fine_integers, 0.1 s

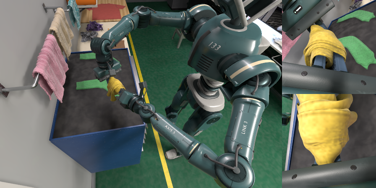R 539 19 1110, -9 14 -99, 86 51 0, 3. L 517 50 1136, 51 -85 -16, -62 -24 -75, 12. Base. Camera 506 489 1639, -14 -60 -79, -98 18 4
53910,1916,111014,-14762,-26014,-1243,328,51704,5011,113589,13560,-18686,19673,1234,0,0,0

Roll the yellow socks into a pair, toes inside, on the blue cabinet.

53924,1903,111011,-14764,-26015,-1254,397,51683,5054,113611,13547,-18688,19684,1259,-14,-20,0
